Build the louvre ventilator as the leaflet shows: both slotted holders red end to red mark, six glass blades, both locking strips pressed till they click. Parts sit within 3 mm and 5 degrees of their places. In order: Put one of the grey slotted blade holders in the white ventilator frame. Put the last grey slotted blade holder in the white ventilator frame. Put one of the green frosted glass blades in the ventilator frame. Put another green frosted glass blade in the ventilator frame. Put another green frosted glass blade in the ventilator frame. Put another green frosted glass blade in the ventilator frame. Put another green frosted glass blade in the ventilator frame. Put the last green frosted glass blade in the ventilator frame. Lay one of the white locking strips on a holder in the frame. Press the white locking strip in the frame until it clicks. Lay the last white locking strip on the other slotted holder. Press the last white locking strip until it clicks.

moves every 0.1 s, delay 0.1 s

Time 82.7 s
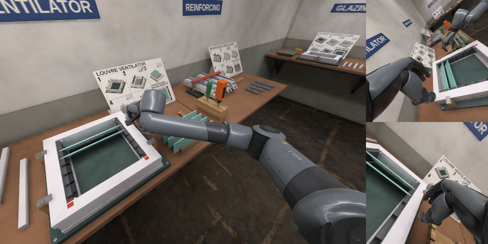C539 R451602374486597518436477573035t517521624i526572625m506572625r487540567e556579321 L364555326509599514446516418042t517483623i526424624m506424625r487460567e373532220

R549499526494500495500
R549499526494500495500
R548500526495500495500e522485498
R547501525495500495500
R544503523495501495500
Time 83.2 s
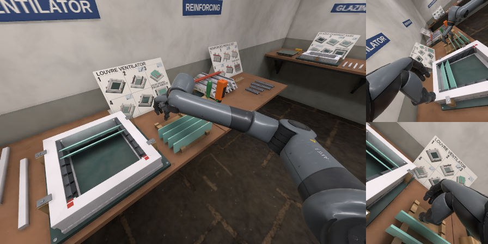C539 R481602388495600506434492575035t517521624i526572625m506572625r487540567e573572319 L364555326509599514446516417042t517483623i526424624m506424625r487460567e373532220

R539506520495501496500
R528509515496500497500
R518511510498500498500
R508510505
R502508501
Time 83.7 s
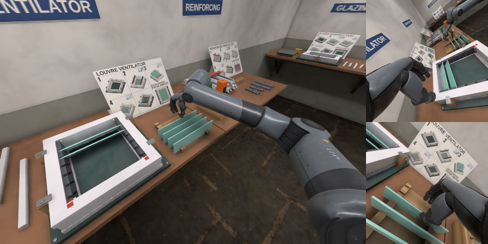C539 R495607395500600500435500576035t517521624i526572625m506572625r487540567e577571318 L364555326509599514446516417042t517483623i526424624m506424625r487460567e373532220

R500504500
hold
R500500500
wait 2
R500505500t500506500i499494500m500494500
R500511500500501500500i499489500m500489500
